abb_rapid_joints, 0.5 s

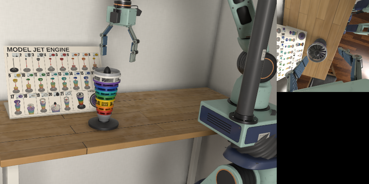R joints -69 22 -24 89 9 70 101, 354 383 1050, 2 0 -100, -84 -53 -2, 118. Torso joints 313. Base. Camera -768 911 1300, 83 -47 -30, -46 -88 10
MoveAbsJ [-68.5,21.6,-24.3,89.2,8.8,70.3,100.5], vmax, fine, tool0;
g_MoveTo 118.3;
Set_torso [313.4];
Set_base [0.0,0.0,0.0];

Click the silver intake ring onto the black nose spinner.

MoveAbsJ [-72.0,9.4,-24.6,102.4,3.7,68.6,104.1], vmax, fine, tool0;
Set_base [-0.1,0.2,0.0];
